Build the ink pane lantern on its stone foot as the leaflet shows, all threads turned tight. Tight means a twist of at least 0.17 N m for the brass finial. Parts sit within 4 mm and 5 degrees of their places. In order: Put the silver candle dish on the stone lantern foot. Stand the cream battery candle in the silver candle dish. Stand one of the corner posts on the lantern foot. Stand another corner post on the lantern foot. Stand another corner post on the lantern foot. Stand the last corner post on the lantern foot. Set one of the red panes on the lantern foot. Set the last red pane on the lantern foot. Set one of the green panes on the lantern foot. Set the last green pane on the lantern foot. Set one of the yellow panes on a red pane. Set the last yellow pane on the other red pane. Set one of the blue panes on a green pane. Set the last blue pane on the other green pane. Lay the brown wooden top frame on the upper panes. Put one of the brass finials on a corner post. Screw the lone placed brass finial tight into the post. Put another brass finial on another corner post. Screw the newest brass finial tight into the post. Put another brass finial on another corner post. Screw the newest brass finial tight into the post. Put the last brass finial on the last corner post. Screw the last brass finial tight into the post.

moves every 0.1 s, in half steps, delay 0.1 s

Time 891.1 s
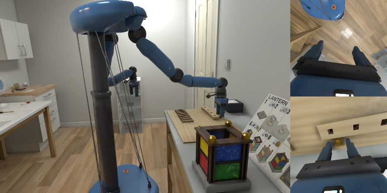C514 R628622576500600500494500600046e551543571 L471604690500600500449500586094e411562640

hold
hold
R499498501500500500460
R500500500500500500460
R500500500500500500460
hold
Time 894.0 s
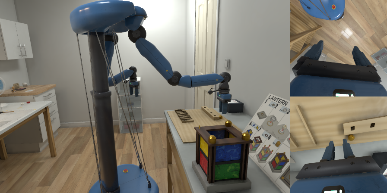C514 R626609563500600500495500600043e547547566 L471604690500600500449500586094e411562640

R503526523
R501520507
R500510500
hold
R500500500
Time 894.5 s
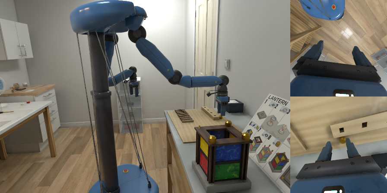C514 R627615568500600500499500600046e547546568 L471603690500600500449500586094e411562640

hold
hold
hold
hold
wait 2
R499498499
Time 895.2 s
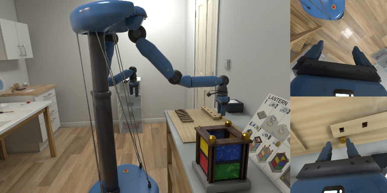C514 R627615568500600500499500600046e547546568 L471604690500600500449500586094e411562640

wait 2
R501500499
hold
R500502503
R502514516501500501500
R503528525
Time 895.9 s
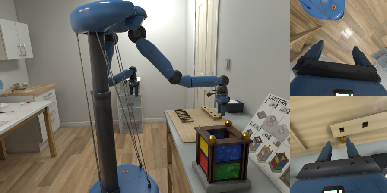C514 R627616569500600500499500600046e548545568 L471603690500600500449500586094e411562640

R504536518
R501538507
R501524501
R500508500
hold
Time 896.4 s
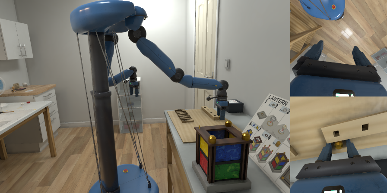C514 R628623571499600500499500600046e551543569 L471604690500600500449500586094e411562640

R499498501500500500460
R500498500500500500460
R500500500500500500460
hold
hold
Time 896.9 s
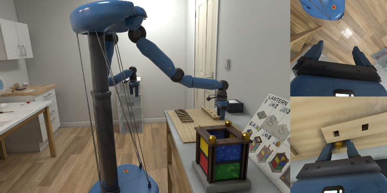C514 R628623572499600500499500600032e551543569 L471604690500600500449500586094e411562640

R500498500500500500467
hold
hold
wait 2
R501474490
R507452476500496500500
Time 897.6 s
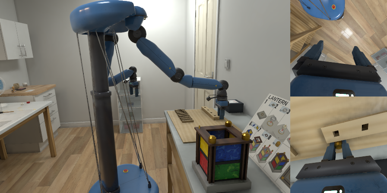C514 R628621571500600500499500600024e550543569 L471604690500600500449500586094e411562640

R514454446500490500500
R519466415500484500500
R516476398500482500500
R509480394500482500500
R495480394500482500500
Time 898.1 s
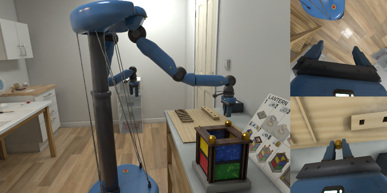C514 R632612548500600501485499599024e554540558 L471604690500600500449500586094e411562640

R480476395500482500500
R467472400500484500500
R458470403500484500500
R451470407497486500500
R447470411499488501500
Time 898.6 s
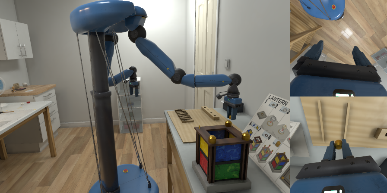C514 R623605520500600500470500595024e547543547 L471604690500600500449500586094e411562640

R443468413500488500500
R439466414500488500500
R436466417499488501500
R433466420499488501500
R433466420500488500500
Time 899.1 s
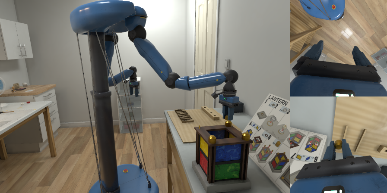C514 R606596497500600500459500591024e538547538 L471604690500600500449500586094e411562640

R436466420500488500500
R436468420500488503500
R434468418499488501500
R433468420500488500500
R433466420500488500500
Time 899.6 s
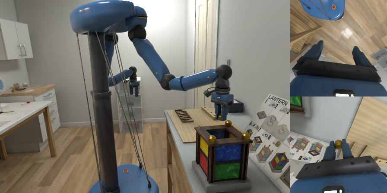C514 R587587474500600500448499585024e531546528 L471604690500600500449500586094e411562640

R434468418500488500500
R433468420499488501500
R433470420499486501500
R433470420500486500500
R434470424500486500500
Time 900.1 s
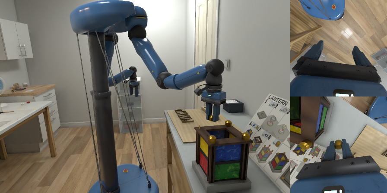C514 R569578451500600500437499578024e525541515 L471604690500600500449500586094e411562640

R439474428500488500500
R447480440499490501500
R459486454499490501500
R474494469
R484498482499498499500
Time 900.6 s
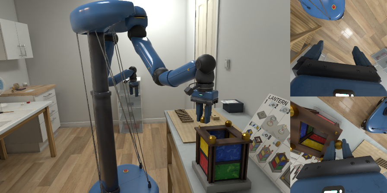C514 R555574436499600500430499572024e521535505 L471603690500600500449500586094e411562640

R494500492499498499500
R497500497
hold
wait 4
R499498499
R496498496
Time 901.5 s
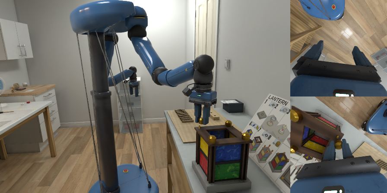C514 R554574435500600500430500571024e520534505 L471604690500600500449500586094e411562640

R493500493
R493500493
R493500493
R493500493
R491502494
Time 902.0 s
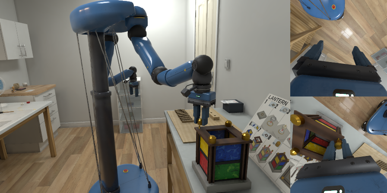C514 R553574433500600500430500571024e520533503 L471603690500600500449500586094e411562640

R493502496
R496506496
R499508499
R499510501
R499510501
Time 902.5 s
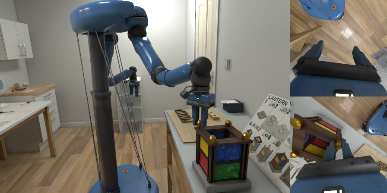C514 R552576432500600500430500571024e519534503 L471603690500600500449500586094e411562640

R500506500
R500502500
hold
hold
R500500500500544500500
R500500500500588500500
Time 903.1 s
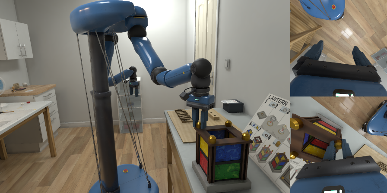C514 R552577432500600500433500574024e519534503 L471604690500600500449500586094e411562640

R500500500500604500500
R500500500500604500500
R500500500500604500500
R500500500500604500500
R500500500500604500500
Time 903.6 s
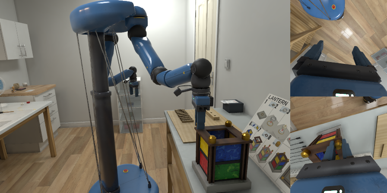C514 R552577432500600500525500597024e519534503 L471604690500600500449500586094e411562640

R500500500500606500500
R499500501500606500500
R500500503500604500500
R501500501500604500500
R501500501500604500500
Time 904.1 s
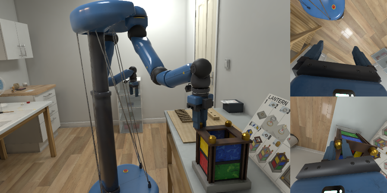C514 R551577432500600500595500531024e519534503 L471603690500600500449500586094e411562640

R500500500500604500500
R500500500500604500500
R501500501500604500500
R501500501500604500500
R501500501500606500500
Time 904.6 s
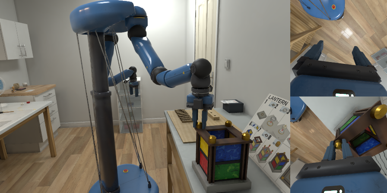C514 R552577432500600500577500437024e519534503 L471604690500600500449500586094e411562640

R499500501500606500500
R500500500500604500500
R500500500500604500500
R500500500500604500500
R500500500500606500500
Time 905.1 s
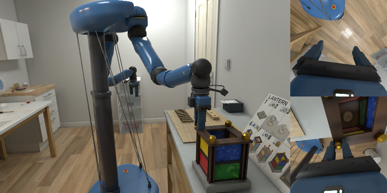C514 R552577432500600500488500401024e519534504 L471604690500600500449500586094e411562640

R500500500500606500500
R500500500500596500510
R500500500500556500509
R500500500501514499500
R500500500501494499500
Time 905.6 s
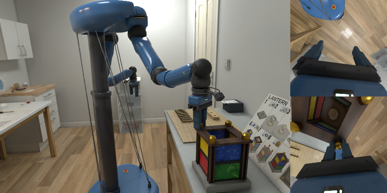C514 R552577432500600500423499436024e519534503 L471604690500600500449500586094e411562640

R500500500500484500500
R500500500500450500500
R500500500500412500500
R500498500500396500500
R499496501500394500500
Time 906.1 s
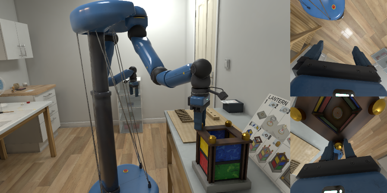C514 R552578432500600500462500407033e519534503 L471604690500600500449500586094e411562640

R499496501500394500500
R500496500500396500500
R500498500500396500500
R500498500501394501500
R500500500501394501500
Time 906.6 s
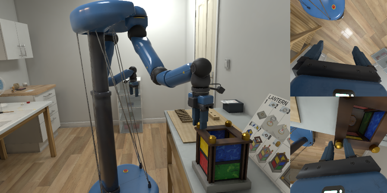C514 R551577432500600500558500419033e519534503 L471604690500600500449500586094e411562640

R500500500501394499500
R500500500501394499500
R500498500500394500500
R500498500500396500500
R500500500500396500500
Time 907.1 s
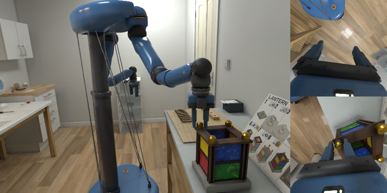C514 R552577432500600500600500507033e519534503 L471603690500600500449500586094e411562640

R500500500500394500500
R500500500500394500500
R500500500501394499500
R499500501501394499500
R499498501500394500500
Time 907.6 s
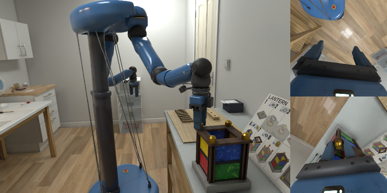C514 R552577432500600500547500588033e519534503 L471604690500600500449500586094e411562640

R500500500500396500500
R500500500500396500500
R500498500500394500500
R500500500500394500500
R500500500500394500500
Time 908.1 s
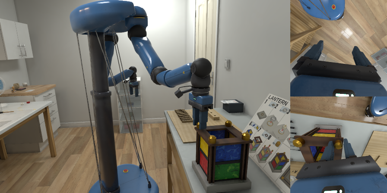C514 R552577432500600500450500587033e519533503 L471604690500600500449500586094e411562640

R500500500500394500500
R500498500500394500467
R500498500500394500500
R500500500501402499500
R500500500501438499500
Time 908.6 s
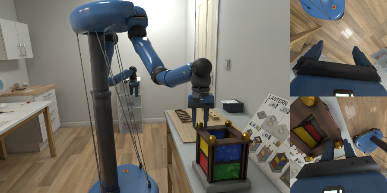C514 R552577432499600500400499504025e519533503 L471604690500600500449500586094e411562640

R499500501500476500500
hold
hold
R500500500500546500500
R500500500500592500500
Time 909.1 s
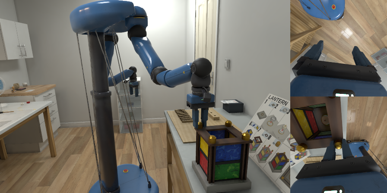C514 R552577432500600500401500489024e519533503 L471604690500600500449500586094e411562640

R500500500500606500500
R500500500500606500500
R500500500500606500500
R500500500499608501500
R500500500499608501500
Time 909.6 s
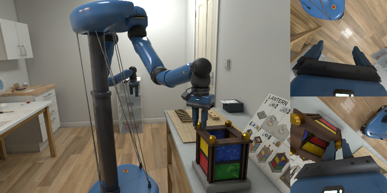C514 R552577432500600500438500579024e519534503 L471604690500600500449500586094e411562640

R500500500500608500500
R500500500500608500500
R500500500500606500500
R500500500500606500500
R500500500500608500500
